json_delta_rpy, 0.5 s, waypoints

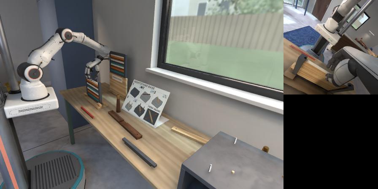R 531 211 1009, -6 2 -100, -99 -10 6, 20, tips 20 44 176, 34 85 177, 9 86 177, -15 60 81, -32 59 73. Base. Camera 106 -1251 1461, 53 76 -38, 83 -55 5

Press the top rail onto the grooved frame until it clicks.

{"arm": {"position": {"x": 25.8, "y": -66.2, "z": 59.3}, "rotation": {"roll": 0.5, "pitch": -3.0, "yaw": 6.4}, "grip": 0.27, "thumb": {"thumb_x": 1.5, "thumb_y": -6.9, "thumb_z": 0.2}, "index": {"index_x": 0.0, "index_y": 9.9, "index_z": 1.0}, "middle": {"middle_x": 0.0, "middle_y": 8.8, "middle_z": 0.5}, "ring": {"ring_x": 0.1, "ring_y": -2.9, "ring_z": 11.8}, "little": {"little_x": 1.4, "little_y": -3.2, "little_z": 10.0}}}
